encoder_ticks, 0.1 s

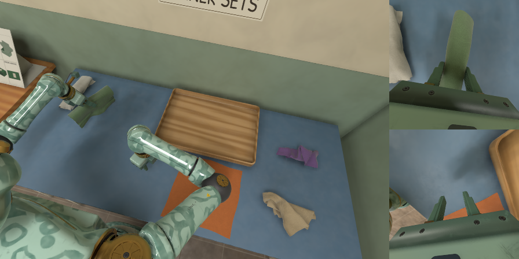R joints 71 35 -73 120 114 -126 54, 403 -124 103, 0 0 -100, 94 -34 0, 41. L joints 52 33 -30 87 78 -102 34, 627 270 103, 41 -17 -90, -37 -93 1, 46. Torso joints 287. Base. Camera 136 -342 874, 53 8 -85, 24 -97 5
2861,2448,1217,3412,3351,614,2660,41,2645,2422,1710,3033,2937,883,2438,46,287,0,0,2048

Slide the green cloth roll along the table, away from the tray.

2861,2448,1218,3412,3351,614,2660,41,2674,2401,1707,2974,2890,896,2484,41,287,0,0,2048
